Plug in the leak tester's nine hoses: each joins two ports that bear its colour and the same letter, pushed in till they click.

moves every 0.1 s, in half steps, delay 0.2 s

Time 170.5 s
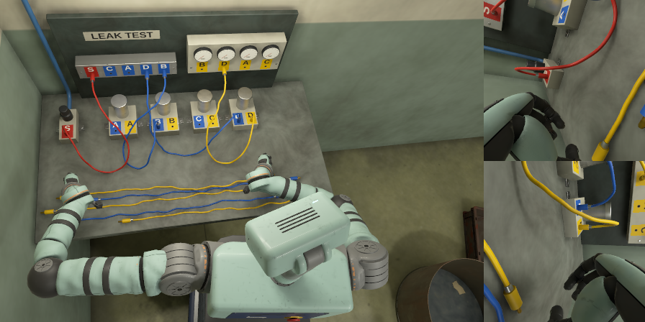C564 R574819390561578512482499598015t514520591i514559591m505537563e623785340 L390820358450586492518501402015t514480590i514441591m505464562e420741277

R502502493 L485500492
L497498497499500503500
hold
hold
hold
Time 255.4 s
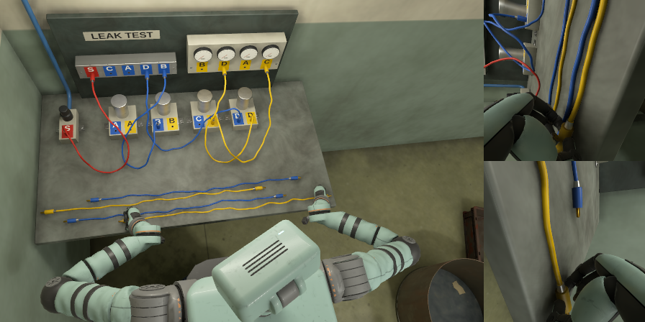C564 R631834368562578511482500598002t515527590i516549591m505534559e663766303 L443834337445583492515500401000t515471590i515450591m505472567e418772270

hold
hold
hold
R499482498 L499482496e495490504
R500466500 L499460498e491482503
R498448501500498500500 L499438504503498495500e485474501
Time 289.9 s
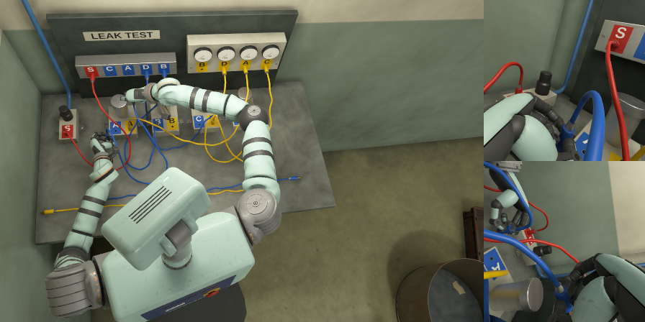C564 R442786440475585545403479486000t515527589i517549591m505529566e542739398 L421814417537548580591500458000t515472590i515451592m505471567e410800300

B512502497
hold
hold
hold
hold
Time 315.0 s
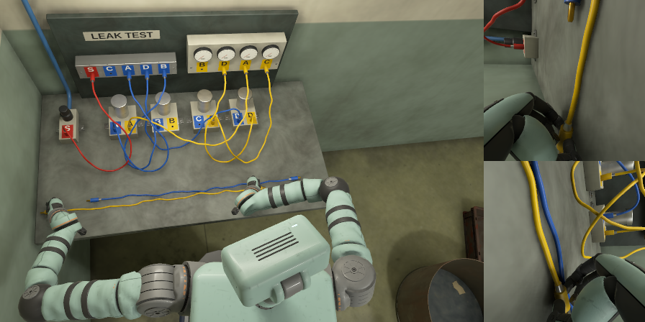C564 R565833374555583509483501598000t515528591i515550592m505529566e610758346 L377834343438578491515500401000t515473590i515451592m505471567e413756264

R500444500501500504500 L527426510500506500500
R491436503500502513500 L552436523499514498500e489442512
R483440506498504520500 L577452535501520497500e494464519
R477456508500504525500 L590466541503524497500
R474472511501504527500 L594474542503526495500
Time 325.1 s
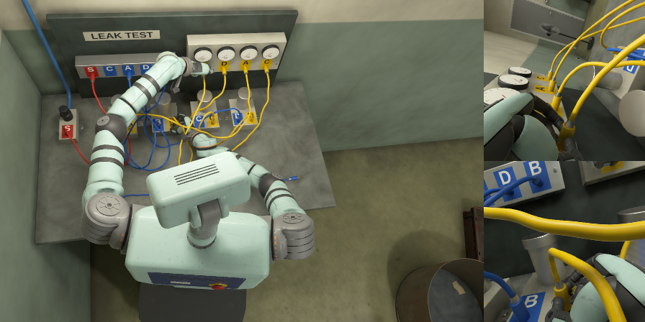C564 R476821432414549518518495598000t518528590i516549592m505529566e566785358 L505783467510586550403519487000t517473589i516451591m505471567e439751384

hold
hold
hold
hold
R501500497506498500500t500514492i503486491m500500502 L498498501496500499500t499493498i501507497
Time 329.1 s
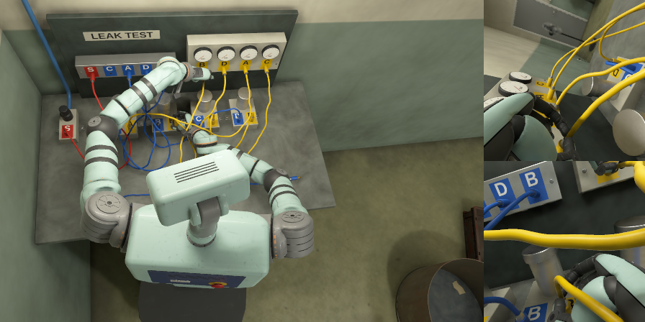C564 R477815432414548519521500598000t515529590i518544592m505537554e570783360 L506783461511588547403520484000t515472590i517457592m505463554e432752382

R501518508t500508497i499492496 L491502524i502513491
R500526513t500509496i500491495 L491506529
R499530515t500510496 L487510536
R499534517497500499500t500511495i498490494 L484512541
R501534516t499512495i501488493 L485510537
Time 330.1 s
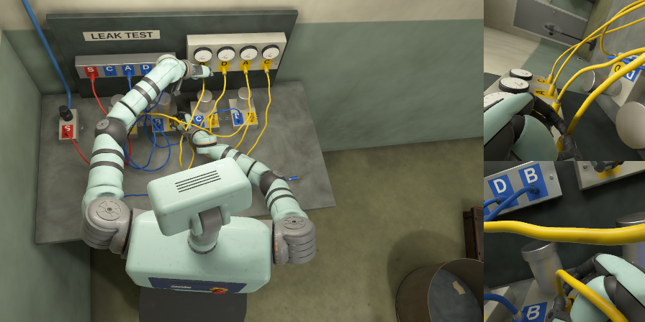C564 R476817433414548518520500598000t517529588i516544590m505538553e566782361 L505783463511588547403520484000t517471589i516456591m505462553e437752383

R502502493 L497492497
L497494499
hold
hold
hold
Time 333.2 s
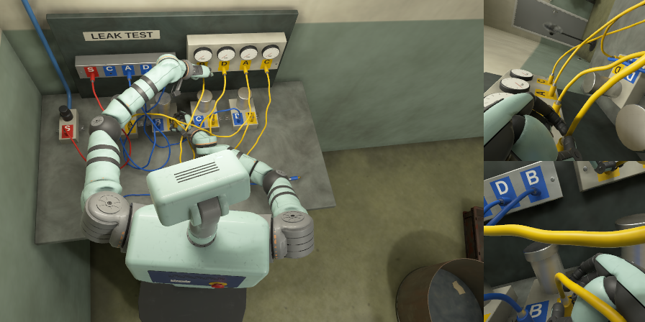C564 R477816431414548518521500598010t514524591i514555591m505536562e569784359 L505783463511588546403520484000t516471590i516456592m505462553e434752383

Rt500504500i500495500
Ri500495500
Rt500497500i501495500
Ri501495500
Ri501495500
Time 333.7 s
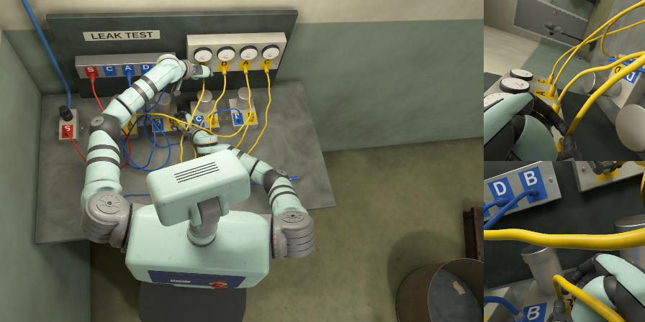C564 R477816432414548518521500598002t515528591i515548592m505536562e570783360 L505783463511588546403520484000t516471590i516456592m505462553e434752383

Rt500502499i500499499
Rt501507498i501496497m500500499
Rt501512495i501492494m500500497
R499498498t501514494i502489493
R499498498m500500497
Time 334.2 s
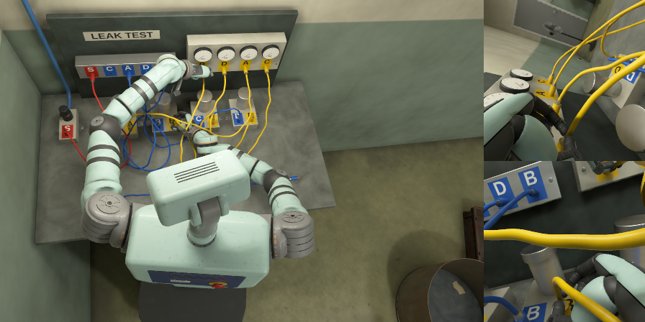C564 R477816432414548518521500598001t515527590i517544591m505536561e570783360 L505783463511588546403520484000t516471590i516456592m505462553e434752383

R499504498t501510496i500492496m500500497 L498496501
R500514500t501511495i501490494 L497498505
R503524501t501512494i502489493m500500497e490502497 L496500508
R503530503t501513494i502488493e488504496 L497502510
R504530505499500498500m500500498e490508495 L496502512
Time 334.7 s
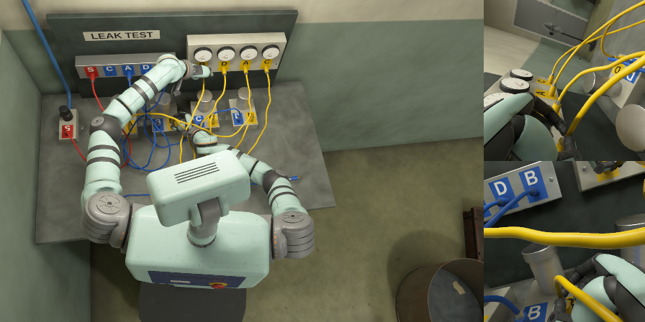C564 R477816432414547518521500598000t515529590i517544591m505536557e569783360 L505783463511588547403520484000t516471590i516456592m505462553e435752383

R506530504m500500498e494508494
Rm500501498
hold
hold
R500502506500500500500 L498502507
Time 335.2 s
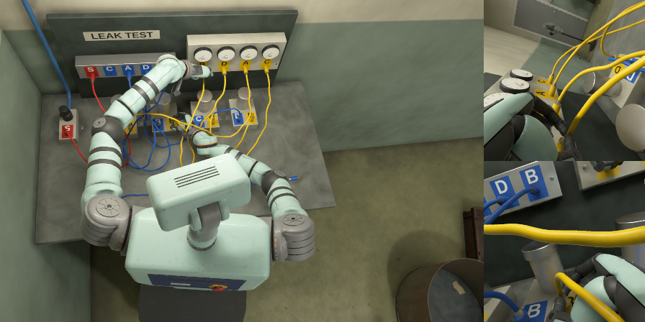C564 R477817432414547518520499598000t516529589i516544591m505537553e568783360 L505783463511588547403520484000t516471590i516456592m505462553e436752383

hold
L498502507
hold
hold
hold
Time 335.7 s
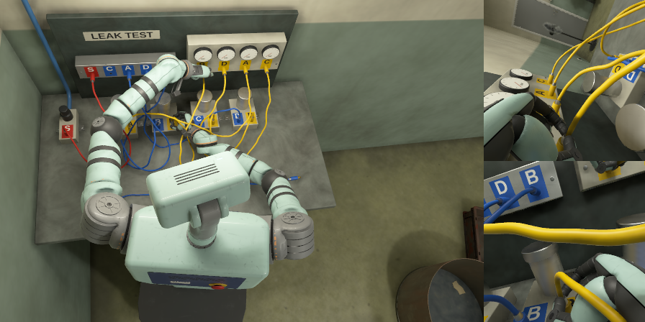C564 R477816433414547518520499598000t516529589i516544591m505537553e568783360 L505783463511588547403520484000t516471590i516456592m505462553e435752383

R500504500t500509496i502492494m500500501
R501504497497500499500t499502499i500502498m500498503
R501502496t499496501i499510500m500498506
R501502496499502498500t498494502i498511501m500500507
R501498496i499510501m500501506
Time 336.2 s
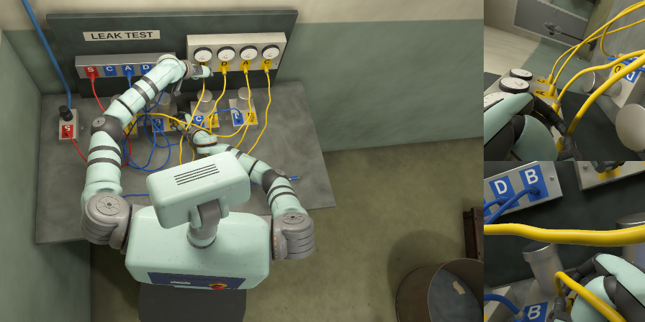C564 R477816432414547518520500598000t516529589i516546591m505536555e568783360 L505783463511588547403520484000t516471590i516456592m505462553e435752383

Rt498496501i499504500
Rt500499500i500500499
R500500500498500501500i500499500
Ri500499500
R500498500
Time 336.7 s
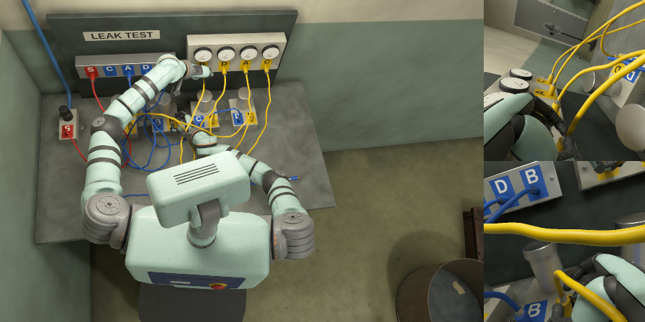C564 R477816432414548518521500598011t514523591i514556591m505536562e569783360 L505783463511588547403520484000t516471590i516456592m505462553e435752383

hold
R503498501t500504500i500496500
R505494503502500499500t500505500i501495500
R506492504i501495500
Ri501495500
Ri500495500
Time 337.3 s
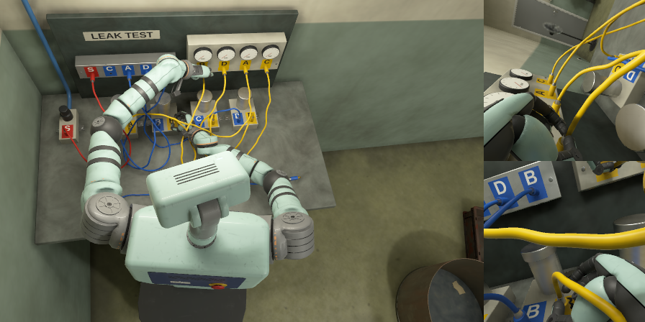C564 R477816432414548518521500598005t515527591i515552592m505536562e569783360 L505783463511588547403520484000t516471590i516456592m505462553e435752383

Rt500496500i500495500
Ri500495500
Ri501495500
Ri501495499
Ri501495499
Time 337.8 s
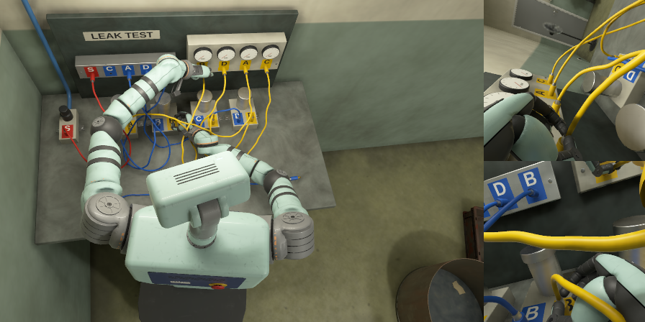C564 R478816432414548518521500598003t515525591i516545592m505536562e570783360 L505783463511588547403520484000t516471590i516456592m505462553e435752383

Rt500502499i500499499
Rt501507497i501495496m500500499
Rt501512495i502491493m500500497
Rt501514493i502488491
Rt501514493i502487490m500500497
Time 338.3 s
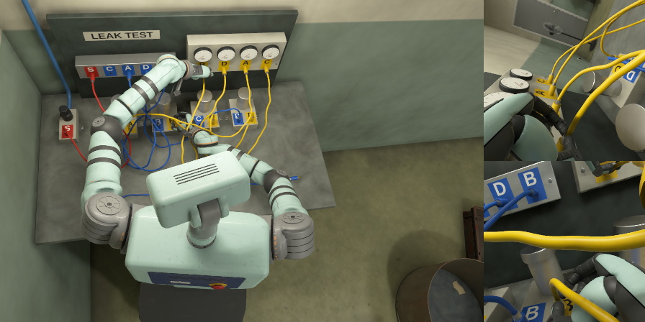C564 R478816432414548518521500598002t515525591i517542592m505537562e570783360 L505783463511588547403520484000t516471590i516456592m505462553e435752383

R499500503t502515493m500500497
Ri503486490
Rm500500497
hold
hold
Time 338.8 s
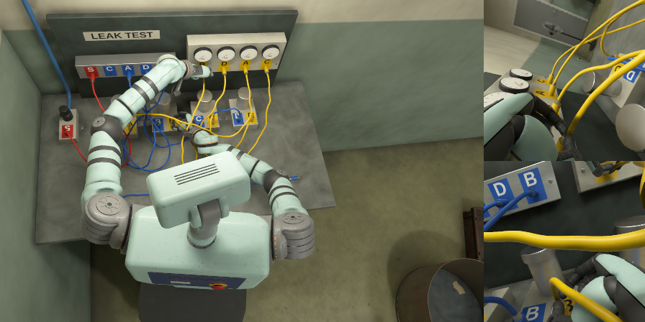C564 R478815432414548518521500598002t515526591i516543592m505537556e570783360 L505783463511588547403520484000t516471590i516456592m505462553e435752383

R497502499i503486489m500500498
R496506499 L498502507
R498516501 L497504510
R501526504t502516492m500501499 L496506514
R502532506 L495508516
R503536508 L495508516
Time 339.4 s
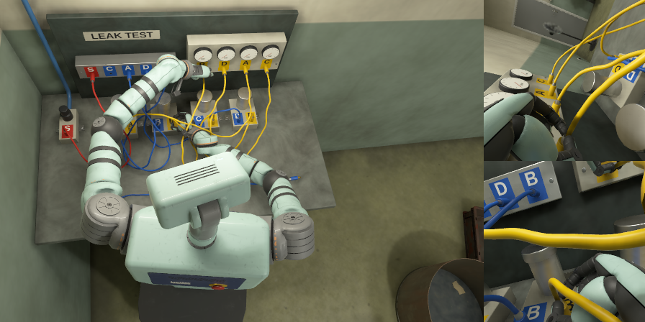C564 R477816432414547518521499598001t516526591i516542592m505537554e568783360 L505783463511588547403521484000t516471589i516456592m505462553e436752383

L496508518
hold
R505526503
hold
R505524503 L495506516
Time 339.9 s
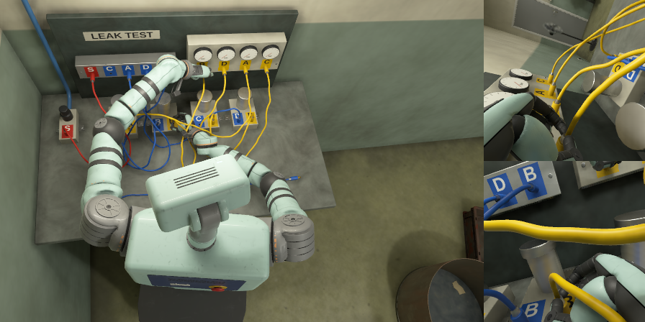C564 R477818433414547519520499598002t517526591i517543591m505538553e567784359 L505783463511588547403521485000t517471589i516456591m505462553e437752383

R504516501 L496504512
R502508499 L497502510
R502502499 L498502507
R501498497e508494504 L497500505
R501498497e506494504
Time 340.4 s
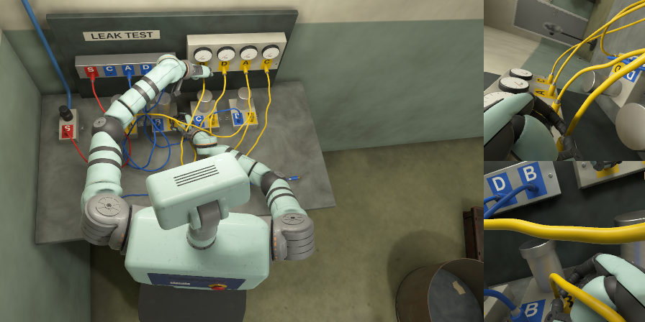C564 R477818432414548519521499598001t517527591i516543592m505538553e568784359 L505783463511588547403520484000t517471589i516456591m505462553e436752383

Re503498501
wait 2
R500496500t500514492 L499500504i503512492
R504494499t499509495i502493494m500500502 L499498503t499492497i501506495m500500502
R515490495t498500498i499506498m500500505 L497490497t498502500i499494499m500502504
R528484490t498494499i498514499m500498506 L497480491t498508502i498487500m500501509
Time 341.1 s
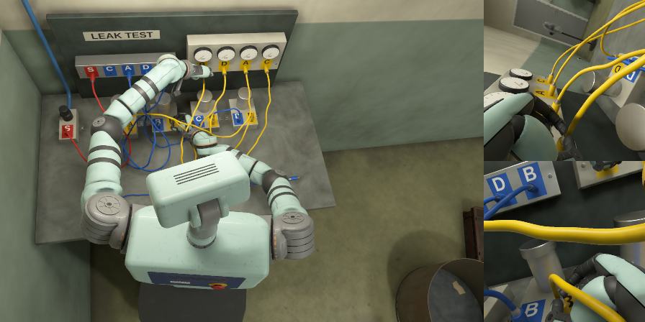C564 R477817432414548519521500598001t517527591i516543592m505538553e569783360 L505783463511588547403520484000t516471589i516456591m505462553e435752383

R541474484t498493500i498515500m500499507 L499468477t498510503i498487500
R542468475t499494501i499510501 L500462458t499507501
R542464467 L499466441
R539460459 L496472432i500499500
R535458448 L486478429
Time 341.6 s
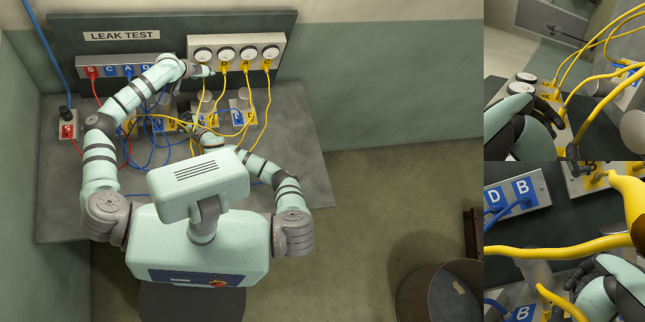C564 R486812429414548519521500598014t514521591i514558592m505536562e582783358 L505777457511588547403520484015t514480591i514442591m505463562e426749381

R536458439e557494481 L479484431i500501500
R536458431e557494476 L473488433
R534460425e552498472 L468490437
R531462428 L469490445
R527464436 L473492452
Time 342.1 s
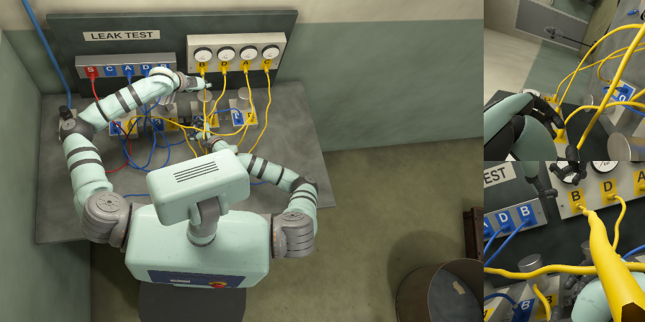C564 R496801413414548519521500598014t514521591i514559592m505536562e598782351 L499772439511588547403521484015t514480591i514442591m505463562e411749375

R521472451 L480494465
R514482468 L487496475
R507490483 L496498487
L499498496
hold
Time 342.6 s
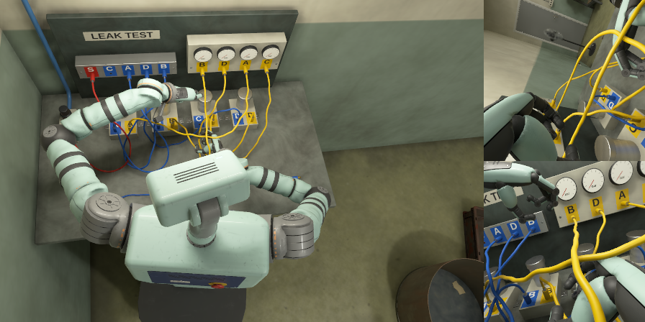C564 R502794400414548518521500598014t514521591i514559592m505536562e604783346 L494771430511588547403521484015t514480591i514442591m505463562e404748371

hold
hold
hold
R501496496
hold
hold
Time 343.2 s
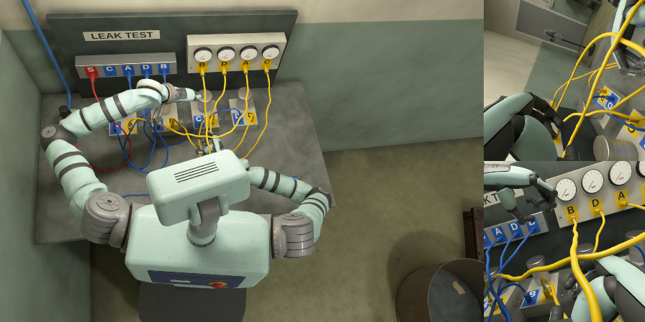C564 R502794399414548518521500598014t514521591i514559592m505536562e604783346 L494771429511588546403521484015t514480591i514442591m505463562e404748370

R501496497
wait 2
Le506518498
R501498497t501500500 Le521556495
Le537584490
Le549592488
Le561590486
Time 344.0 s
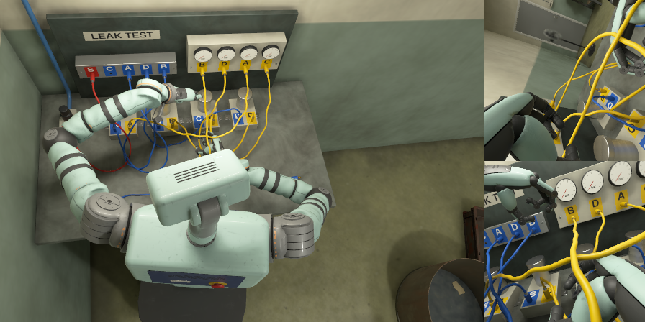C564 R502794399414548518521500598014t514521591i514559592m505536562e604783345 L494771429511588546403520484015t514480591i514442591m505463562e408758369

Le571586484
Le581578483
Le591568482
Rt499500500 Le597556480
Le568532488
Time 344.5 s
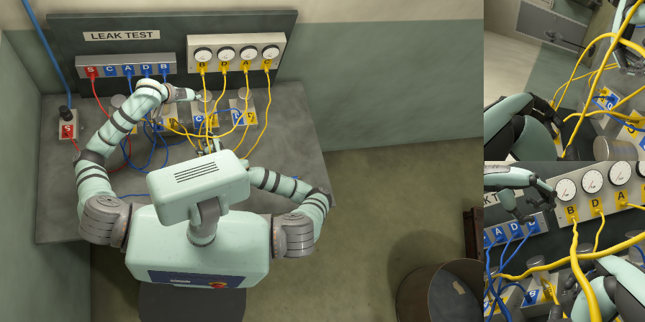C564 R502794399414548518521500598014t515521591i514559592m505536562e604783345 L493771429512588546403521484015t514480591i514442591m505463562e428780364

hold
hold
hold
R513500496 L487496486501496502500
R530504494e530486490 L474496473501492502500
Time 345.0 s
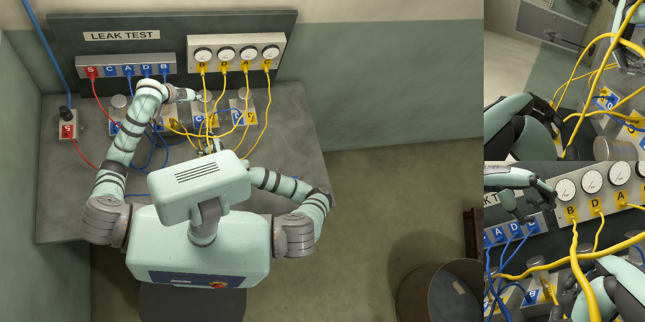C564 R502794399414548518521500598014t514521591i514559592m505536562e604783345 L494771429511588546403521484015t514480591i514442591m505463562e436785363

R542506492 L461498458499486503500
R548508492 L449498450499482503500e463518466
R552508491 L435500446499478504500e457518462
R554506490500502500500 L426502449497476505500e450514460
R554504486500506500500 L420502457497476505500e446510459
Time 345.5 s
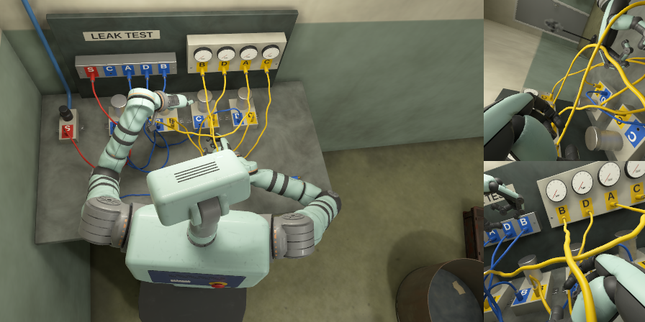C564 R511796398414548518521500598014t514521591i514559592m505536562e612779341 L485772422505588547405519474015t514480591i514442591m505463562e429788357

R557502483500508500500 L414502466497478505500e447504457
R559502480500510500500 L411506475497478505500e449502456
R560500478500512500500 L412506483499478504500e454502457
R563498474502514499500 L410506490499480504500e461502458
R565496474500518500500e526496428 L410506495497480505500e466500461
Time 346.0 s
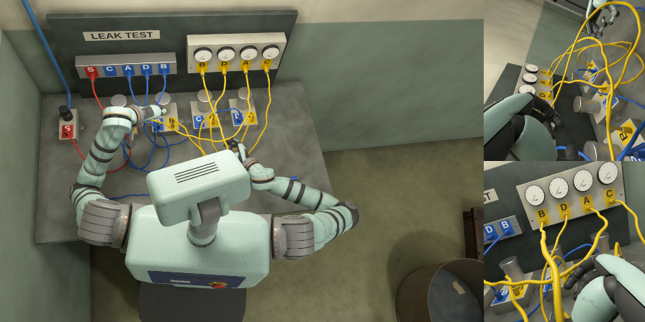C564 R526798395415548523526500596014t514521591i514559592m505536562e623775330 L462773411491589545412515454015t514480591i514442591m505463562e416791345

R566494476500524500500e515506421 L409508499497480505500e471498463
R564494476502526499500e506514418 L411508499500480506500e473500465
R558494478500526500500e497520417 L417506499499482504500e479500469
R552494480500526500500e488524420 L425506498499484504500e483498474
R542496486503520501500e488516441 L442504498499486504500e489500480
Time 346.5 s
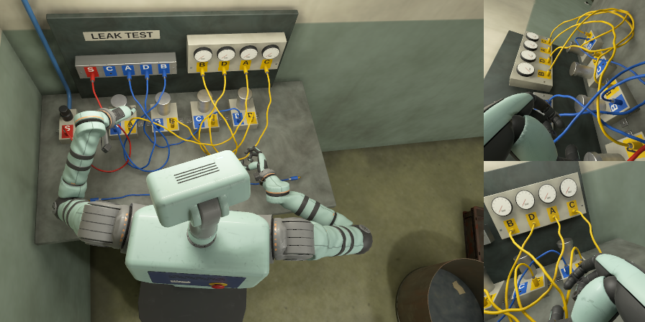C564 R546797388422548540546500589014t514521591i514559592m505536562e630775306 L435776410478588542423511437015t514480591i514442591m505463562e405791332

R528498490502514499500e494506464 L461500498501490502500
R513496496500508500500e497504484 L481498500
R504496499 L496498499
hold
hold
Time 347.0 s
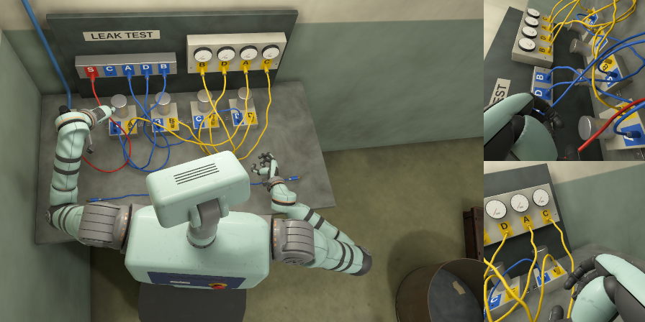C564 R555796386428548550557500582014t514521591i514559592m505536562e628776297 L423777410474588539428510431015t514480591i514442591m505463562e404791329

hold
hold
B498496502
B492486509
B485472517
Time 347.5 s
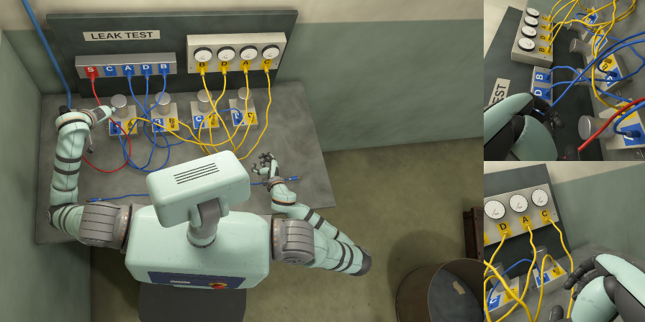C564 R555796386428548550557500582014t514521591i514559592m505536562e628777297 L423777410474588539429509431015t514480591i514442591m505463562e404791329

L511490490501500502500 B479462522
R517498488 B477458525
B479460523
B484469518
B491484510
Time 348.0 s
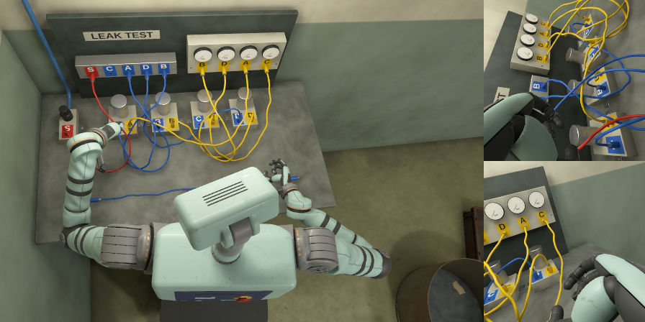C564 R566796378425548545551500586014t514521591i514559592m505536562e644776295 L434776392470588537434509426015t514480591i514442591m505463562e417791313

hold
hold
hold
hold
hold
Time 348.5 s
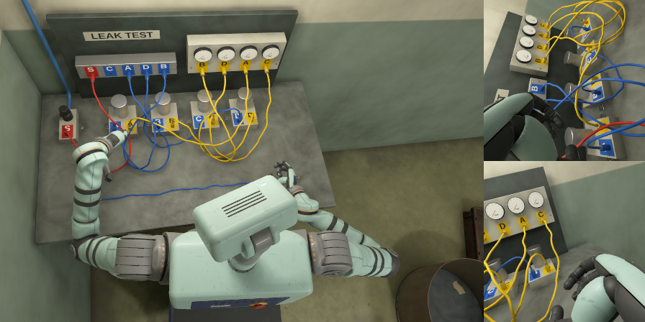C564 R568796378424549543549500587014t514521591i514559592m505536562e651777296 L434778388470588536436509424015t514480591i514442591m505463562e425791305

hold
hold
hold
hold
hold
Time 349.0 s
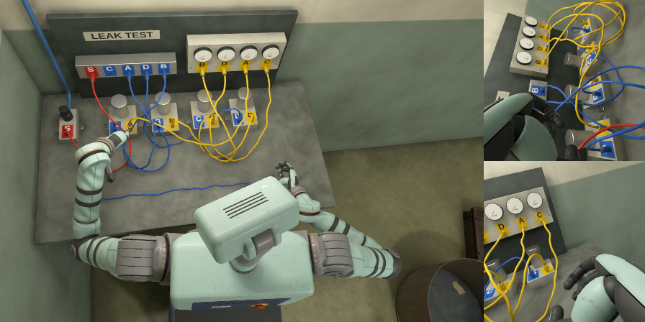C564 R570796377423548543549500587014t514521591i514559592m505536562e652776295 L437777387469588536436509424015t514480591i514442591m505463562e425791305

R504500499500498494500 L498500494500498500500
R511502501498496488500 L497504491501494502500
R514504504495494480500 L496510487501492502500
R516506505495492472500 L492516484498490501500
R516510505495490466500 L488520483498488501500
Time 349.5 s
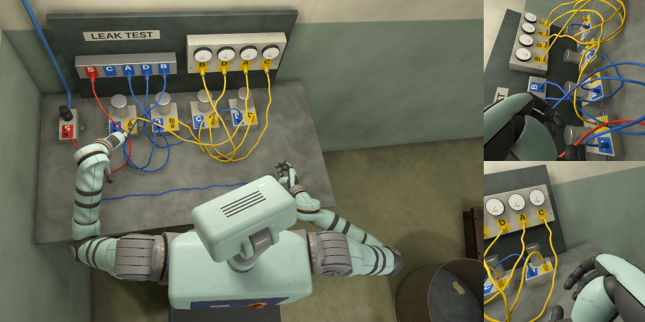C564 R571798378427555540546497588014t514521591i514559592m505536562e653773298 L435779386468588535438509422015t514480591i514442591m505463562e426792303

R517510507494490464500 L485524480499484503500
R519510506494490464500e515460544 L482528477499482503500
R519510506494488464500e512462540 L480530473499480503500
R519512506494488464500e506472536 L482532472499480504500
R519512506494490464500 L482532470497480505500
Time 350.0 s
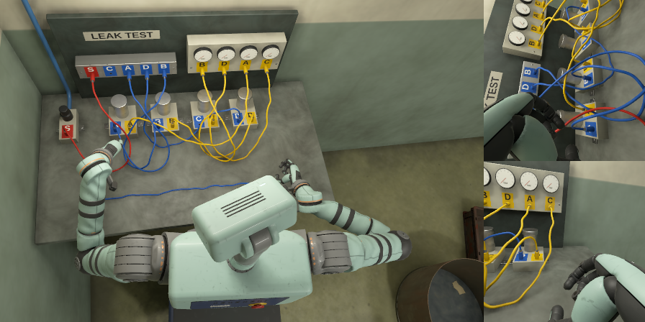C564 R577802380446578530535488593014t514521591i514559592m505536562e657764309 L431787380462588529451507413015t514480591i514442591m505463562e430796295

R519512506492490465500 L480532473497480503500e529518467
R519510506492488463500 L480532473499480503500e533518468
R517512507493488462500 L480534473499480503500
R517514507494490464500 L480534473499480504500
R517512507494490464500 L480532473499478504500
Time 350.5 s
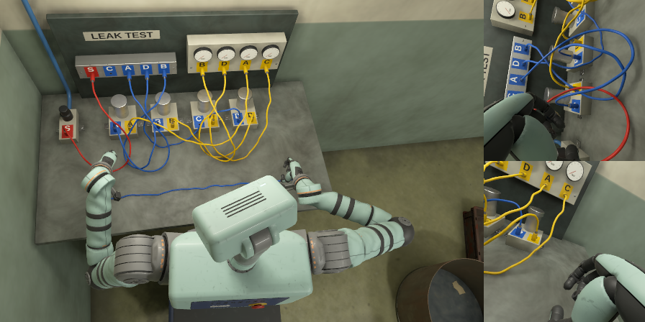C564 R583807381474594521519484597014t514521591i514559592m505536562e657760318 L425797373454587519468504405015t514480591i514442591m505463562e438801285

R517512507494490464500 L480532473497478503500
R517512507494490464500 L478532474497480503500
R516514505494490464500 L478532474499480503500
R516514505494490464500 L480532471499480504500
R517514507494488464500 L480532473499480504500
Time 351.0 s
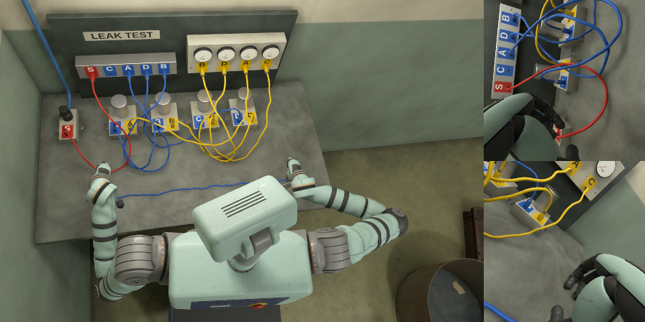C564 R589812384506599514504485599014t514521591i514559592m505536562e653761324 L419806365449586508488502401015t514480591i514442591m505463562e445803277

R517514507494488464500e486504526 L480532473499480503500
R518514504494490464500e483506525 L481532475499480503500
R516516505494490464500e482510521 L482528479499482503500
R517516507494490464500 L485524480499484503500
R516514505493490467500 L487520481499488503500
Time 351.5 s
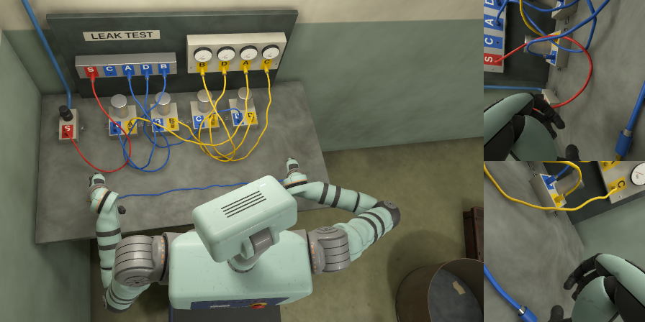C564 R595816385538592511490492599014t514521591i514559592m505536562e649763331 L414816358446584497506501400015t514480591i514442591m505463562e452804270

R514512504495492472500 L490516484499490503500e498498488
R509508501497494478500 L492510488499492503500e488496489
R506504500497496486500 L493508492500494500500e489496491
R504500501499498492500 Le492496496
hold
